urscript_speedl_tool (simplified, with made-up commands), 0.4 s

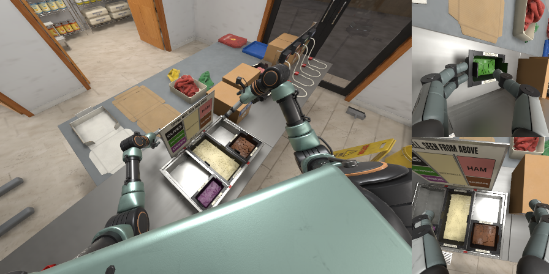R 126 469 493, -47 84 28, 52 0 85, 126, tips 0 -89 136, 12 88 137, -12 88 138. L -282 690 454, 16 75 64, 53 -61 59, 45, tips 0 32 146, 12 -30 147, -12 -31 147. Base. Camera 1689, 0 83 55, 100 0 0

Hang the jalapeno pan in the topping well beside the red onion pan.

right: speedl(in_tool([0.000, 0.000, 0.000, 0.00, 0.00, 0.00]), a=5)
right: rq_move(0)
right: set_thumb([0.000, 0.000, 0.000])
right: set_index([0.000, 0.000, 0.000])
right: set_middle([0.000, 0.000, 0.000])
left: speedl(in_tool([-0.036, -0.036, 0.111, -0.01, -0.01, -0.01]), a=5)
left: rq_move(162)
left: set_thumb([0.000, 0.000, 0.000])
left: set_index([0.000, 0.000, 0.000])
left: set_middle([0.000, 0.000, 0.000])
set_base([0.000, 0.000, 0.000])
